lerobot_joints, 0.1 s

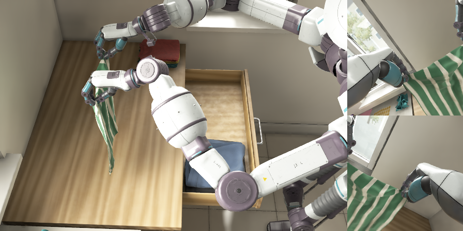R joints 107 44 -75 95 38 -64 59, 924 -192 587, 43 0 -90, 90 -3 43, 0, tips 24 52 151, 32 70 155, 6 65 152. L joints 95 25 -57 91 25 -76 50, 931 43 584, 43 0 -90, -90 3 -43, 0, tips 22 -53 151, 28 -70 154, 6 -65 152. Torso joints 496. Base. Camera 682 1061 1618, -1 -67 -74, -100 1 1
{"right_j1.pos": 107.3, "right_j2.pos": 44.0, "right_j3.pos": -75.3, "right_j4.pos": 94.9, "right_j5.pos": 38.0, "right_j6.pos": -64.1, "right_j7.pos": 59.0, "right_grip.pos": 0, "right_thumb_x.pos": 24.0, "right_thumb_y.pos": 52.4, "right_thumb_z.pos": 151.5, "right_index_x.pos": 31.6, "right_index_y.pos": 70.2, "right_index_z.pos": 154.7, "right_middle_x.pos": 5.7, "right_middle_y.pos": 64.8, "right_middle_z.pos": 152.0, "left_j1.pos": 94.7, "left_j2.pos": 25.2, "left_j3.pos": -56.5, "left_j4.pos": 90.6, "left_j5.pos": 24.8, "left_j6.pos": -76.0, "left_j7.pos": 50.1, "left_grip.pos": 0, "left_thumb_x.pos": 22.0, "left_thumb_y.pos": -52.9, "left_thumb_z.pos": 151.1, "left_index_x.pos": 28.3, "left_index_y.pos": -70.4, "left_index_z.pos": 154.1, "left_middle_x.pos": 6.1, "left_middle_y.pos": -65.0, "left_middle_z.pos": 151.8, "t1.pos": 495.8, "forward.pos": 0.0, "left.pos": 0.0, "turn_left.pos": 0.0}

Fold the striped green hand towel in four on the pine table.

{"right_j1.pos": 107.3, "right_j2.pos": 44.0, "right_j3.pos": -75.3, "right_j4.pos": 95.0, "right_j5.pos": 38.0, "right_j6.pos": -64.2, "right_j7.pos": 59.1, "right_grip.pos": 0, "right_thumb_x.pos": 25.8, "right_thumb_y.pos": 78.0, "right_thumb_z.pos": 139.2, "right_index_x.pos": 29.2, "right_index_y.pos": 49.5, "right_index_z.pos": 146.1, "right_middle_x.pos": 6.6, "right_middle_y.pos": 60.0, "right_middle_z.pos": 149.3, "left_j1.pos": 94.7, "left_j2.pos": 25.2, "left_j3.pos": -56.5, "left_j4.pos": 90.6, "left_j5.pos": 24.8, "left_j6.pos": -76.0, "left_j7.pos": 50.1, "left_grip.pos": 0, "left_thumb_x.pos": 25.1, "left_thumb_y.pos": -79.0, "left_thumb_z.pos": 139.1, "left_index_x.pos": 28.8, "left_index_y.pos": -50.4, "left_index_z.pos": 145.9, "left_middle_x.pos": 6.9, "left_middle_y.pos": -60.0, "left_middle_z.pos": 149.7, "t1.pos": 495.8, "forward.pos": 0.0, "left.pos": -0.1, "turn_left.pos": 0.0}
